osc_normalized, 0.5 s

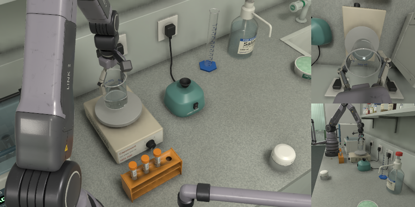R 409 34 194, 0 0 -100, -90 43 0, 72. Camera -221 -247 823, 67 17 -72, 23 -97 -2

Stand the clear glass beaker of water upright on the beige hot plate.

[0.021, -0.017, -0.124, 0.000, 0.000, 0.000, -0.33]
